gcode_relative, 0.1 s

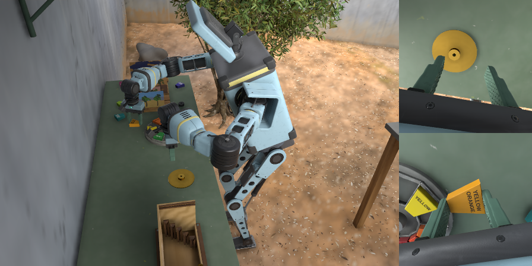R 585 -72 68, 1 -1 -100, 94 -34 1, 49. L 405 289 141, 1 0 -100, 3 -100 0, 62. Base. Camera 400 1376 1071, -8 -79 -61, -99 11 -1

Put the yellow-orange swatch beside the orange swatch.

T1 G91 G1 X-22.3 Y-2.8 Z1.6 A-0.1 B0.0 C-2.1 S38.0
